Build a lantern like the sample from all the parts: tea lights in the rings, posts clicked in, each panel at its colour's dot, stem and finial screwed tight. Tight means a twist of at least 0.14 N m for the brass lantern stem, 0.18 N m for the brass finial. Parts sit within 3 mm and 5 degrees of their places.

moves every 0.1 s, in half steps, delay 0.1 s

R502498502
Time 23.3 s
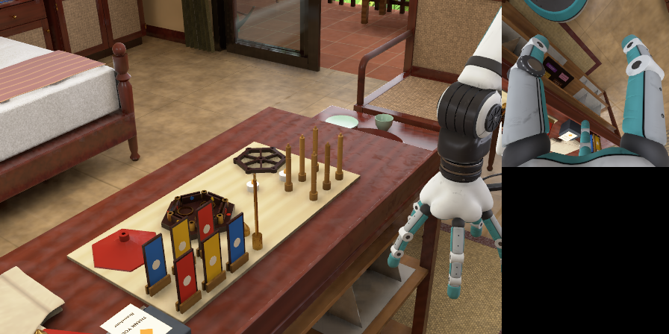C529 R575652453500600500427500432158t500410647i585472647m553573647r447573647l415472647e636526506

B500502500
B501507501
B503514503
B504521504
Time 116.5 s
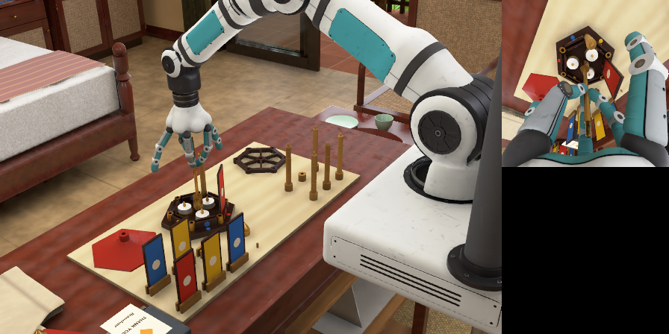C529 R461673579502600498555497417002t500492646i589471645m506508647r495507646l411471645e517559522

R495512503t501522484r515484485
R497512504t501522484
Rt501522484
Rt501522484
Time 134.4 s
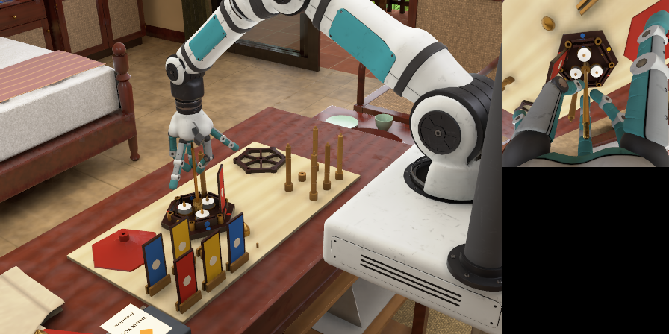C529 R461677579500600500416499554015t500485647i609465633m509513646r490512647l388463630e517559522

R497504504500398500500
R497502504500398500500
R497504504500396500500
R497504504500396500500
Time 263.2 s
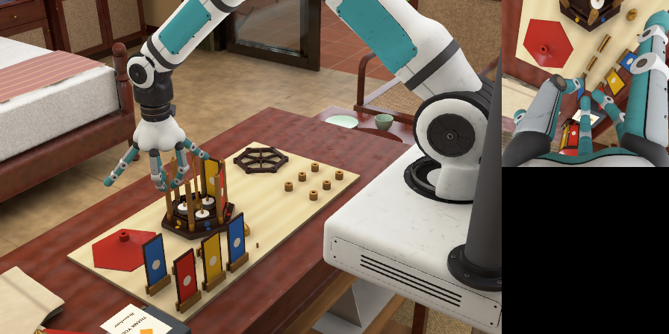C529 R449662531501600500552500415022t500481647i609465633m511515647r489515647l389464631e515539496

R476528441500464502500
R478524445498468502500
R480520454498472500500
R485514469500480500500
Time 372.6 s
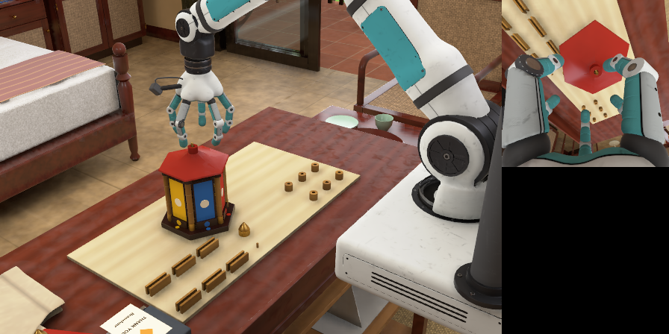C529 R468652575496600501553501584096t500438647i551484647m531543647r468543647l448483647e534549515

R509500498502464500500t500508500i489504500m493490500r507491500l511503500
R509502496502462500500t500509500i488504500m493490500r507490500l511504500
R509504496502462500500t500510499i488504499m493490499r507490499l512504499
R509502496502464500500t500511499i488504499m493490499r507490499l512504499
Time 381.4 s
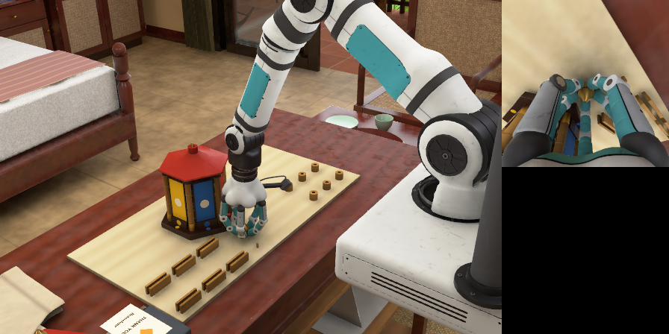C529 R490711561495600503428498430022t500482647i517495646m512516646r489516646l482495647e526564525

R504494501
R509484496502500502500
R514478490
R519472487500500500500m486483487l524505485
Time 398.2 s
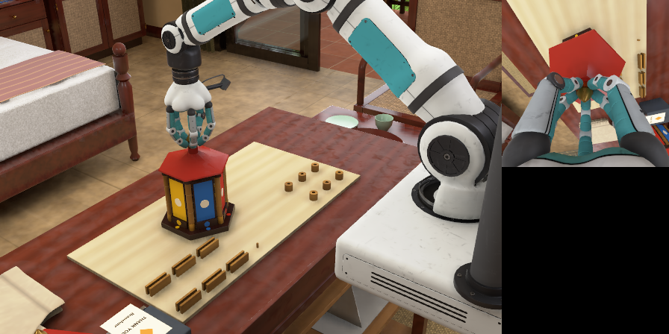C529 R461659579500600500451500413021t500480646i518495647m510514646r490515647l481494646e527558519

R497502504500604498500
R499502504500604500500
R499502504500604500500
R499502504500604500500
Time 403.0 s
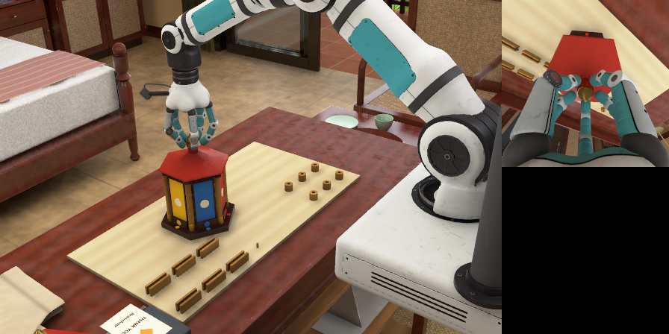C529 R461659579500600500574500568034t500475647i524492646m515520647r485521647l476493646e527558519

R497504504500396500500
R497502504500396500500
R497502504498396500500
R497504504498396500500
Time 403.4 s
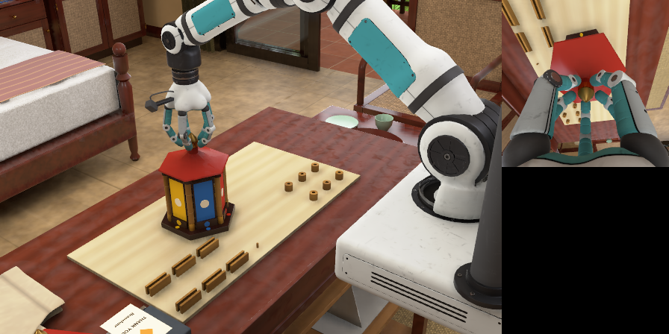C529 R461659579500600500513500599034t500475647i524492646m515520647r485521647l476493646e527558519

R497504504500396500500
R497502504500396500500
R497502504500398500500
R497504504498398500500
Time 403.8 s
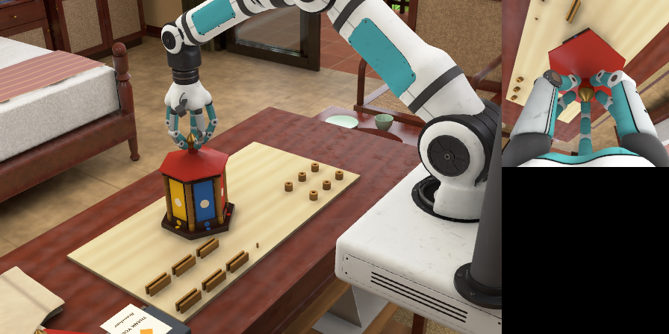C529 R461659579500600500439500579034t500475647i524492646m515520647r485521647l476493646e527558519

R497504504498396500500
R495504503500396500500
R495502503500396500500
R497502504500396500500
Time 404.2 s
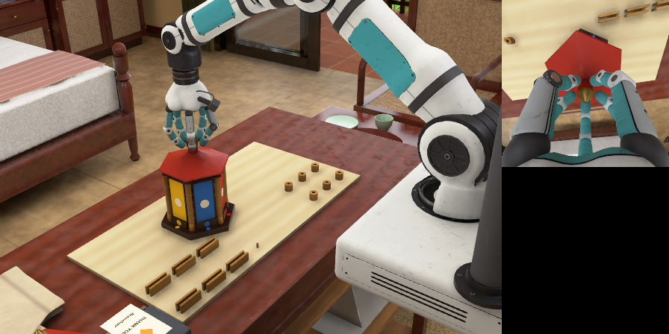C529 R461659579500600500400500502034t500475647i524492646m515520647r485521647l476493646e527558519

R497502504500396500500
R497502504500396500500
R497504504500396500500
R497504504500396500500
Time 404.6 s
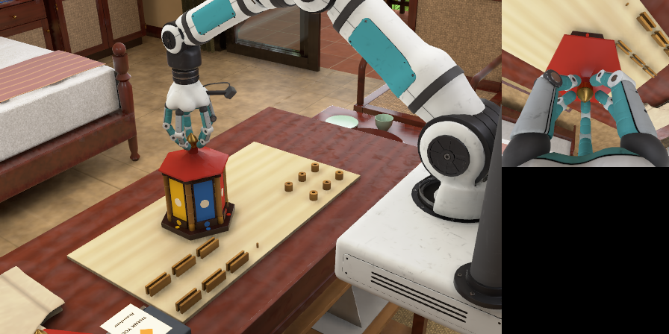C529 R461659579500600500422500438034t500475647i524492646m515520647r485521647l476493646e527557519

R497504504498396500500
R497502504498396500500
R497502504500398500500
R495502503500398500500
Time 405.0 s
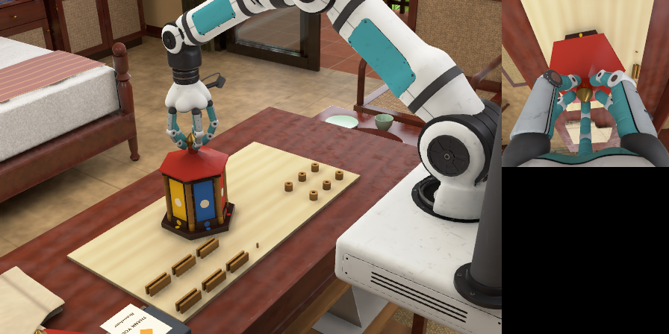C529 R461659579500600500499500400034t500475647i524492646m515520647r485521647l476493646e527558519

R495504503500400500500
R497504504500410500500
R497502504500432500500
R497502504500466500500
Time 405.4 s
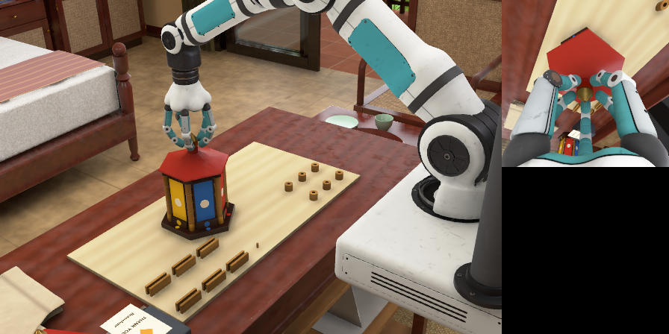C529 R461659579500600500560500420034t500475647i524492646m515520647r485521647l476493646e527558519

hold
hold
Rt500501500i499500500m499499500r500499500
Rt500505500i496501500m497496500r502496500l503501501
Rt500505500r503496500
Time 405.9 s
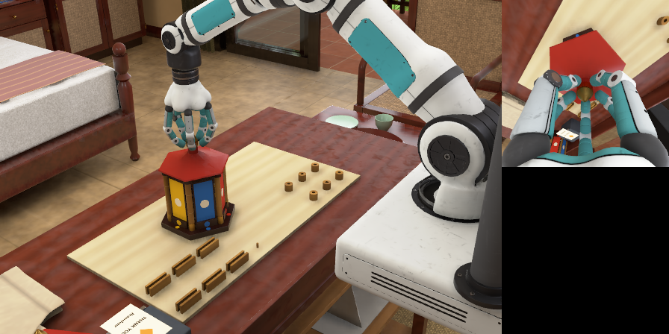C529 R461659579500600500563500422034t500475647i524492646m515520647r485521647l476493646e527558519

Rt500505500i495502500m497496500r503496500l504501500
Rt500501500i495502500m497496500r503496500l506501500
Ri495502500m497496500r503496500l506501500
Rt500502499i499500499m499499499r501499499l501500499
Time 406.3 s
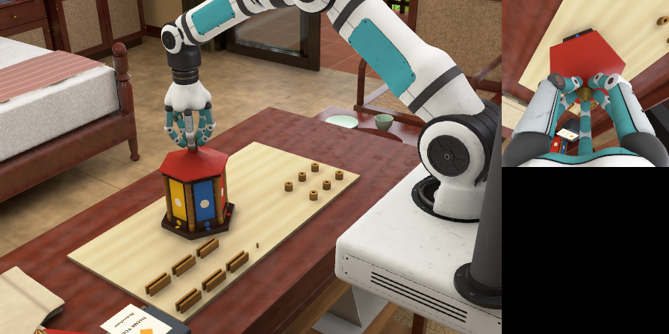C529 R461659579500600500563500422024t500478647i519494648m511516648r489516648l480493648e527558519

Rt500508496i492503495m495493495r505493495l508503495
Rt500514493i484505490m490486490r509487490l516506489
Rt500518491i478507486m486481486r513482487l523507486
Rt500517491
R497502504500526500500m488482487
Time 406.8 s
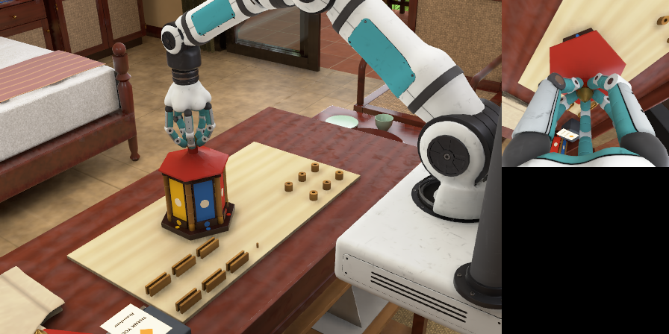C529 R461659579500600500563500422021t500481646i518494646m510515646r489515646l481495646e527558519

R497502504500558500500
R497502504500582500500l522505487
R497502504500596500500
R497500504500602500500
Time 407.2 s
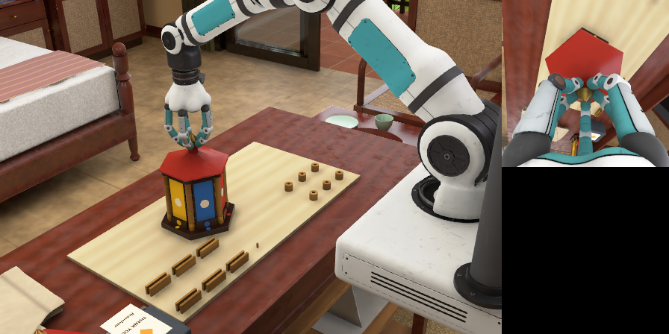C529 R461659579500600500529500404021t500481646i518494646m510515646r490515646l481495646e527558519

R497500504500604500500
R497502504500604500500
R497502504500604500500i480508488l522504487
R497500504500604500500
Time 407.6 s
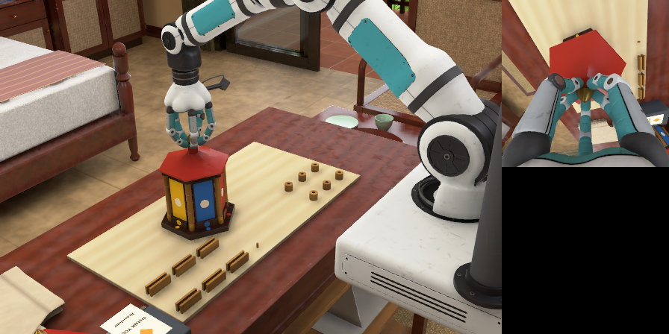C529 R461659579500600500445500416021t500481646i518494646m510515646r490515646l481495646e527558519

R499500504500604500500
R499500504500604500500
R499500504500604500500
R499500504500604500500m488481486r511481487l522504487
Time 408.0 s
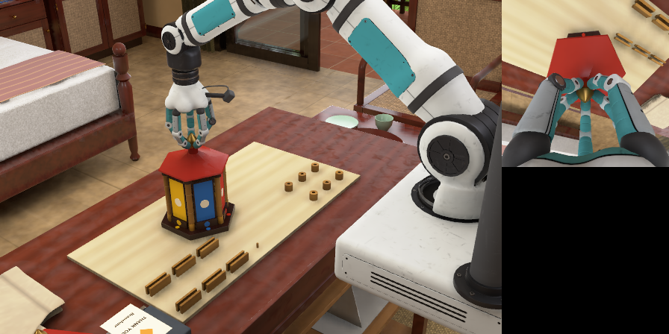C529 R461659579500600500404500471021t500481646i518494646m510515646r490515646l481495646e527557519

R499500504498604500500
R497500504498604500500
R497500504500604498500
R499500504500604498500
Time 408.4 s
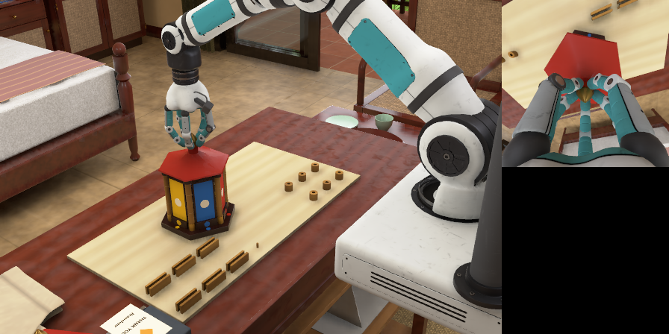C529 R461659579500600500412500548021t500481646i518494646m510515646r489515646l481494646e527558519

R499500504500604500500
R499500504500604500500
R500500502500604500500
R498500502500604500500
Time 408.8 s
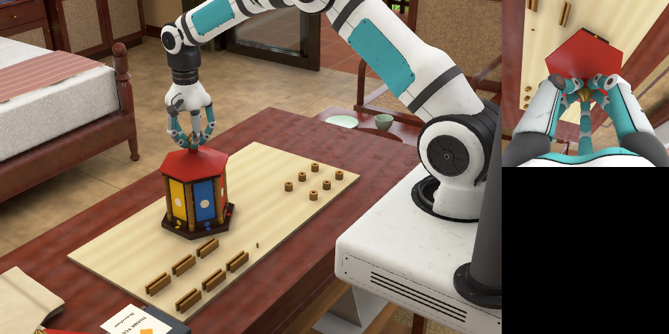C529 R461659579500600500472500596021t500481646i518494646m510515646r489515646l481494646e527558519

R497500504500604500500
R497500504500604500500
R500500502500604500500
R498500502500602500500
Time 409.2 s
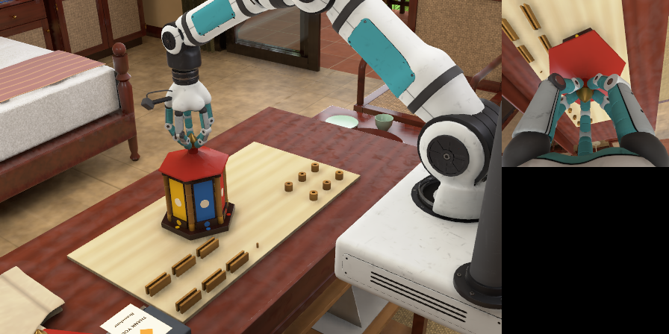C529 R461659579500600500548500587021t500481646i518494646m510515646r489515646l481494646e527558519

R498500502498602500500
R498500502498604500500
R498500502500604498500
R498500502500604498500
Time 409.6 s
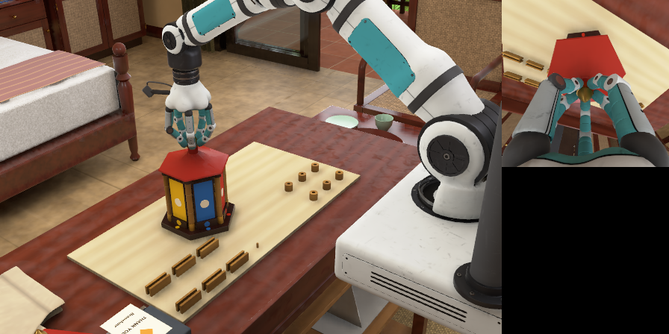C529 R461660579500600499596500528021t500481646i518494646m510515646r489515646l481494646e527558519

R498500502500598500500i480509487m489481487r512483488l522504487
R497500504500588500500
R497500504500562500500
R497500504500528500500
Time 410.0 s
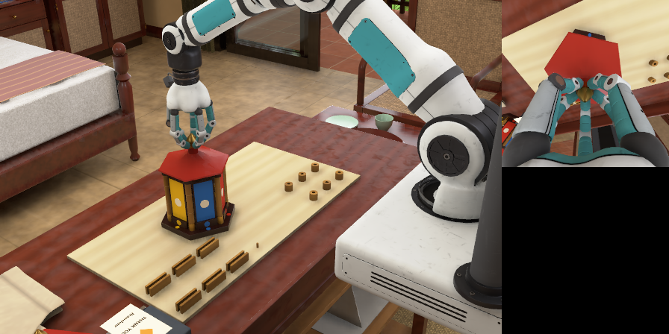C529 R461660579500600500590500456021t500481646i518494646m510515646r489515646l481494646e527558519

hold
hold
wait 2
R497498504
hold
